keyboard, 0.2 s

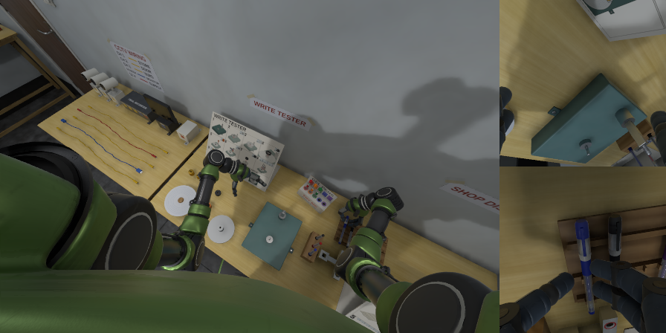R 470 918 223, -3 96 -28, 86 -12 -50, 15, tips 0 -17 145, 12 15 146, -12 16 147. L -3 832 356, 35 90 -25, 94 -31 16, 126, tips 0 75 145, 12 -74 147, -12 -74 147. Base. Camera 977, 0 87 50, 100 0 0

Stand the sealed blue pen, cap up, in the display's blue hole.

R> f4 s2 z2
